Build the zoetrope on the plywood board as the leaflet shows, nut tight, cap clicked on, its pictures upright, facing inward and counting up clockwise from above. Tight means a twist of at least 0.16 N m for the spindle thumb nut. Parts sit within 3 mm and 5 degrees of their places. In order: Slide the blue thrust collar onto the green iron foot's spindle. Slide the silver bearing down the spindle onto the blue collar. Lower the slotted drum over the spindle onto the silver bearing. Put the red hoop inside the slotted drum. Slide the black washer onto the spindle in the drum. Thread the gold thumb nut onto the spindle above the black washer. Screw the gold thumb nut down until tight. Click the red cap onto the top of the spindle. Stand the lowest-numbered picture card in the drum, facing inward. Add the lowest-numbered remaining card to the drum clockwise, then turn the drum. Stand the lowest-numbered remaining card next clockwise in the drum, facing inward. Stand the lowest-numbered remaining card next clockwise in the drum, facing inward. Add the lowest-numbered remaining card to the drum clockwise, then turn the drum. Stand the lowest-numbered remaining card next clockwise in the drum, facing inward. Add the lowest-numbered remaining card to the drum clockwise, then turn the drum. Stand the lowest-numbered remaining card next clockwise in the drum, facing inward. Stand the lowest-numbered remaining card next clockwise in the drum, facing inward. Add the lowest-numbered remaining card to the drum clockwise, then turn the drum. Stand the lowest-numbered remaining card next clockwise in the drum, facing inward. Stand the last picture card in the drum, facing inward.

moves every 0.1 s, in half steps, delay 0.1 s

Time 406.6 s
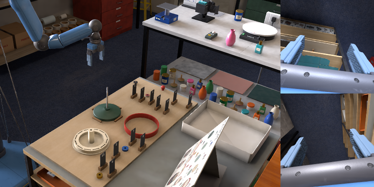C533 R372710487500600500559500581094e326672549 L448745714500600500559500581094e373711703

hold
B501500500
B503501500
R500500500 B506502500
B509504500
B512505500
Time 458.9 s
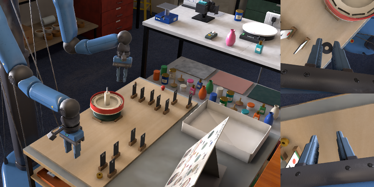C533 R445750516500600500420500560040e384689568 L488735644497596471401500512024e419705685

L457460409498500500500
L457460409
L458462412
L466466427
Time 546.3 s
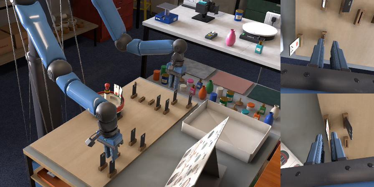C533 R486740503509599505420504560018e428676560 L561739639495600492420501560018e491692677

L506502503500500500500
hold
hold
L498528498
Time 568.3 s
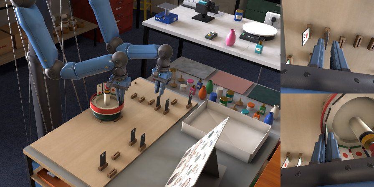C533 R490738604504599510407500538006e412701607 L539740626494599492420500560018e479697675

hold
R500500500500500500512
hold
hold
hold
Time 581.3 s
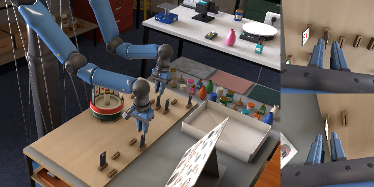C533 R518740546509599506420504560018e442677580 L539740626494599492420501560018e479697675

R502506500
R502534502
R504562503
R502564502
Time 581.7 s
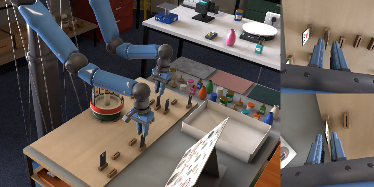C533 R518745546509599506420504560018e442676579 L539740626494599492420501560018e479697675

R500552500
R500530498
R500508500
hold
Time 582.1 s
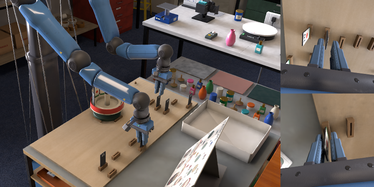C533 R518755546509599506420504560018e445673578 L540740625494599492420500560018e479697675

R500498502500498500482
hold
hold
hold
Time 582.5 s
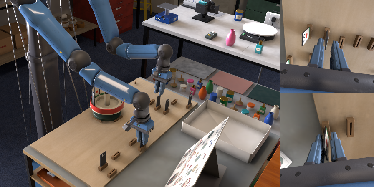C533 R519755546509599506420504559016e446672578 L539740626494599492420501560018e479697675

hold
hold
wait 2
R498474500
R497450506
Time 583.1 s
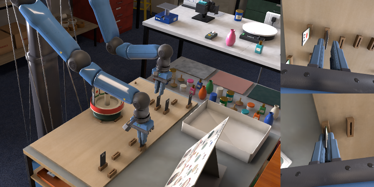C533 R519755546509599506420504559006e446672578 L539740626494599492420501560018e479697675

R486444532500492500500
R471452564500484500500
R460458582500480502500
R458460590502480502500
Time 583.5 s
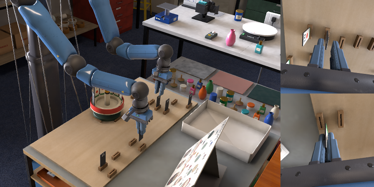C533 R516744553509599506416504555006e438682584 L540740625494599492420500560018e479697675

R460464593502480500500
R460468591502478500500
R458472590500478500500
R458474592500478498500
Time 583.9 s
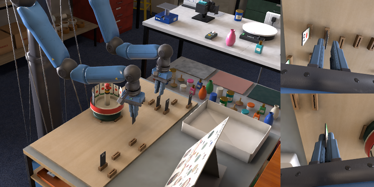C533 R507735572508599507409504541006e428692595 L539740626494599492420500560018e479697675

R457478596500478498500
R457482598500480500500
R457492596502480500500
R458504594502478500500
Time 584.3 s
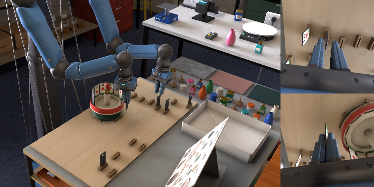C533 R498730593508599508404506526006e419698603 L539740626494599492420500560018e479697675

R466520571501482506500
R479528539502488513500
R491522519
R497508506502498502500
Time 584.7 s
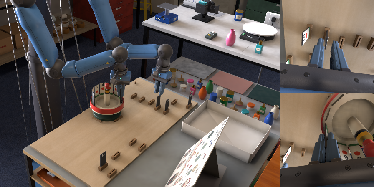C533 R490734608503600509401501513006e413700608 L539740626494599492420501560018e479697675

hold
hold
hold
R500500500
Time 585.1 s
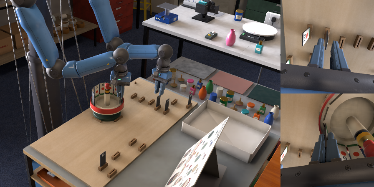C533 R490735609501599510401500512006e413700608 L540740625494599492420500560018e479697675

R502500500
R506500499
R511502498
hold
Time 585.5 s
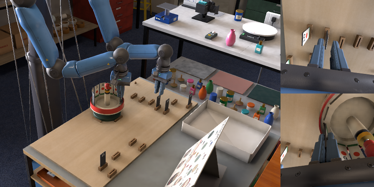C533 R491735609501599510401500512006e413700608 L539740626494599492420501560018e479697675

R502504500
R500508502
R498510502
R500510500
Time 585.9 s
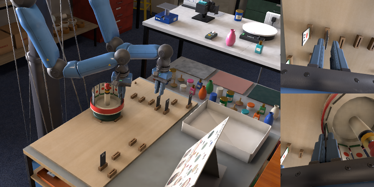C533 R492736609501599510401500512006e414700608 L539740626494599492420501560018e479697675

R500510500
R500510500
R500512500
R500510500
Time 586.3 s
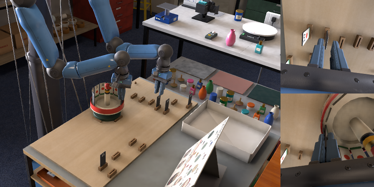C533 R491739609501599510401500512006e413700608 L539740626494599492420501560018e479697675

hold
hold
R500500500500500500512 L502530500502500500500
L502558500
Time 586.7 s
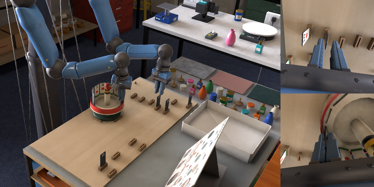C533 R491740609501599510401500512006e413700608 L539740626494599492420501560018e479697675

L500560500
R500498500 L500546500
L500526500
hold
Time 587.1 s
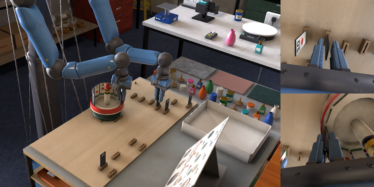C533 R492740609501599510401500512018e413700608 L540752626494600493420500560018e478698676

hold
L500498500500500500482
hold
hold
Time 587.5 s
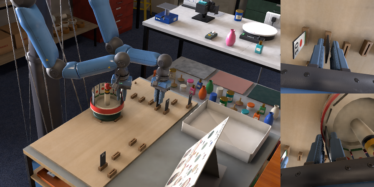C533 R492740609501599510401500512018e413700608 L540753626494600493420500560018e478698676

hold
hold
hold
hold
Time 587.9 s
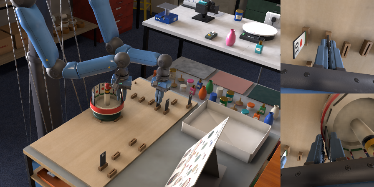C533 R492740609501599510401500512018e413700608 L540753626494600493420500560006e478698676

hold
R498478498
R499456496500500498500
R503440494498500487500
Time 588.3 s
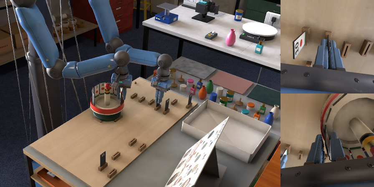C533 R491737609502599510401500512018e413700608 L540753625494600493420500560006e478698676

R504436487498500477500 L500496502
R498452455497502481500 L500472500
R489472419496506487500 L494448497
R487490400497510493500 L476434476498500498500
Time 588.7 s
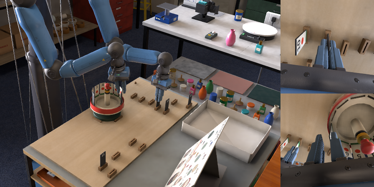C533 R491725601515599508402514513018e411701607 L540749626494600492420500560006e478698676

R485500396498512500500 L455432454495500495500
R483506396498516502500 L441438443495500495500
R483510398498518502500 L431444440495500495500
R483512398499520504500 L427448439493500495500
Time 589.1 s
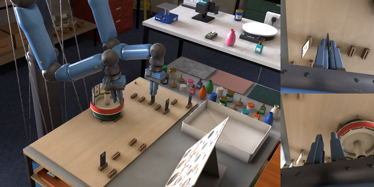C533 R488725578517598505404515523018e410701601 L529734615498599489420505560006e474698674

R483512400501522506500 L425454441492500497500
R483514400501524506500 L421460442494500499500
R483516400501524506500 L416466443494500501500
R483518400501524506500 L409478450
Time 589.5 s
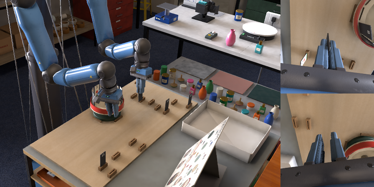C533 R484728556513599504409511540018e412699594 L512724602501599484420510559006e469699671

R483520400503522505500 L405494462497500504500
R482520402503520505500 L409522485501500504500
R484522402503518507500 L421546509507500507500
R484526404503514507500 L448548522513500508500
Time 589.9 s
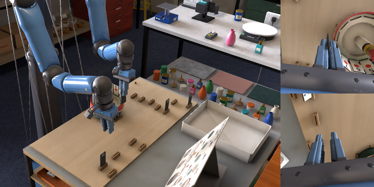C533 R480733533510599505416505554018e416695583 L492726596499599484420509559006e462700670

R485528408503510505500 L474538524515500509500
R489524423501506504500 L491522515509500506500
R491520444502502502500 L499506504
R495510471
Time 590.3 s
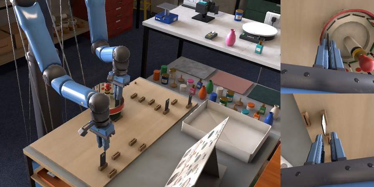C533 R477739515506600508420500560018e420688571 L486733600494600492420500560006e459701673

hold
R500498502
hold
hold
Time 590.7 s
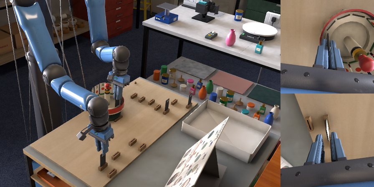C533 R476740512506599508420500560018e420686568 L486733600494600492420500560006e459701673

hold
L500500498
L500500498
hold
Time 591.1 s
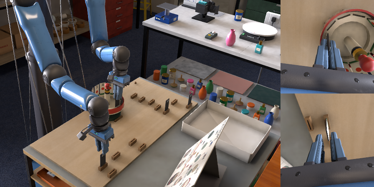C533 R476740512506599508420500560018e420686568 L486733600494600492420500560006e459701673

hold
L500500500
L504500499
L509500497
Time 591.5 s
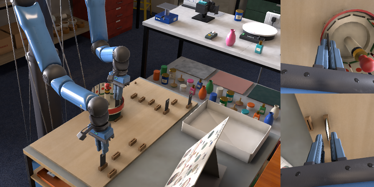C533 R476740512506599508420500560018e420686568 L487733600494600492420500560006e459701673

L507502497
L502506498
L500508500
L498510502
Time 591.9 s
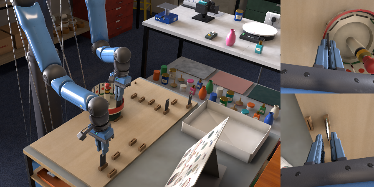C533 R476740512506599508420500560018e420686568 L488734599494600492420500560006e460701672

L498510502
L500512502
L500500500
hold
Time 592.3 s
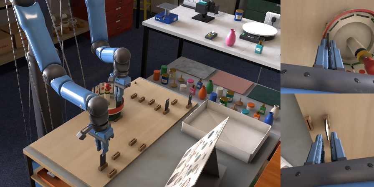C533 R476740513507599508420501560018e420686568 L488735599495600492420501560006e459701673

hold
hold
hold
hold
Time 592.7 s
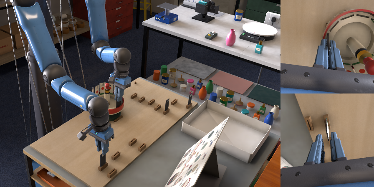C533 R476740512506599508420500560018e420686568 L488735599494600492420500560006e460701673

hold
L500506502
L500510502
L500500500
hold
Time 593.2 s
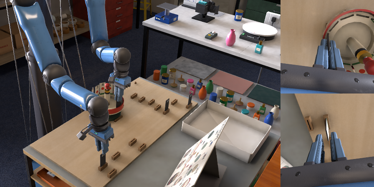C533 R476740512506599508420500560018e420686568 L488735599494600492420500560006e459701673

hold
hold
hold
hold
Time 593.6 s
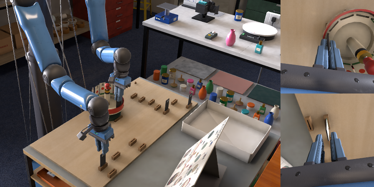C533 R476740512506599508420500560018e420686568 L488735599494600492420500560006e460701673

L495496505
L492492509
L495494507
L498496502
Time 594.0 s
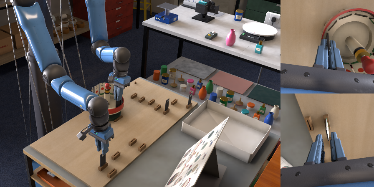C533 R476740512506599508420500560018e420686568 L487734600494600492420500560006e459702674

hold
hold
hold
L502500498
L505500497
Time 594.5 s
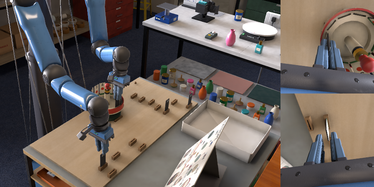C533 R476740512506599508420500560018e420686568 L487734600494600492420500560006e459702674

L505502497
L502504498
L500506500
L500510502
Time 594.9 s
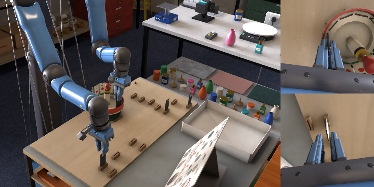C533 R476740512506599508420500560018e420686568 L487734600494600492420500560006e459701673

L500510502
L500510500
L500512500
L500512500
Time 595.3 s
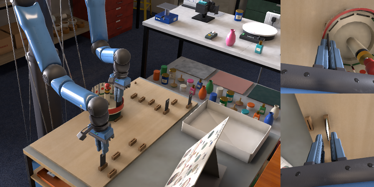C533 R476740512506599508420500560018e420686568 L488736600494600492420500560006e459702674

L500508500
hold
hold
hold
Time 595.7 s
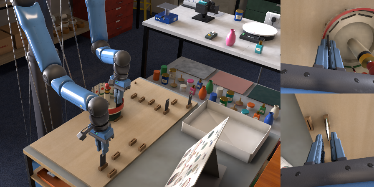C533 R476740512506599508420500560018e420686568 L488738600494600492420500560006e459702674

hold
L498500502
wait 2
L500498500502500500512
hold
